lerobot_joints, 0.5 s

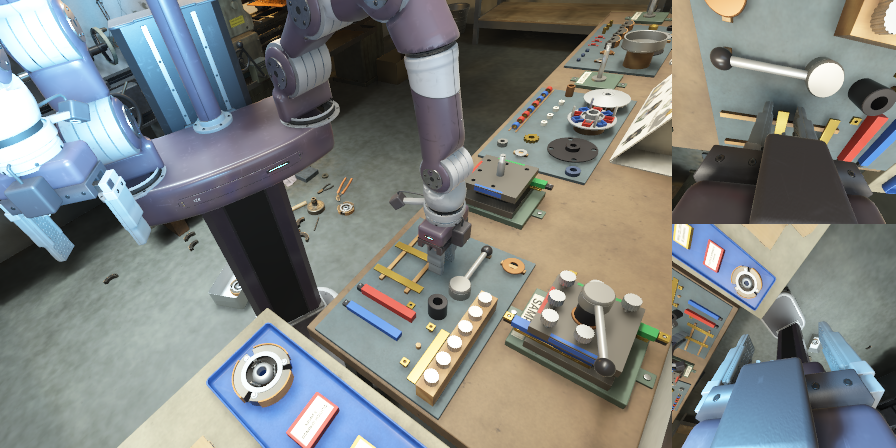R joints 4 -7 11 120 0 56 16, 330 -208 330, 0 0 -100, -34 -94 0, 94. L joints 15 43 22 105 -1 11 7, 397 279 29, -1 0 -100, 36 -93 0, 32. Torso joints 789. Base. Camera 790 -48 613, -71 23 -67, 45 88 -16
{"right_j1.pos": 4.2, "right_j2.pos": -7.1, "right_j3.pos": 10.8, "right_j4.pos": 120.3, "right_j5.pos": 0.1, "right_j6.pos": 56.0, "right_j7.pos": 15.6, "right_grip.pos": 100, "left_j1.pos": 15.0, "left_j2.pos": 43.4, "left_j3.pos": 21.5, "left_j4.pos": 104.9, "left_j5.pos": -0.7, "left_j6.pos": 10.7, "left_j7.pos": 7.0, "left_grip.pos": 34, "t1.pos": 788.9, "forward.pos": 0.0, "left.pos": 0.0, "turn_left.pos": 0.0}

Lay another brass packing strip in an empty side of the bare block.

{"right_j1.pos": 4.2, "right_j2.pos": -7.1, "right_j3.pos": 10.8, "right_j4.pos": 120.3, "right_j5.pos": 0.1, "right_j6.pos": 56.0, "right_j7.pos": 15.7, "right_grip.pos": 100, "left_j1.pos": 14.9, "left_j2.pos": 43.7, "left_j3.pos": 21.5, "left_j4.pos": 104.7, "left_j5.pos": -0.7, "left_j6.pos": 10.7, "left_j7.pos": 7.0, "left_grip.pos": 0, "t1.pos": 788.9, "forward.pos": 0.1, "left.pos": 0.0, "turn_left.pos": 0.0}
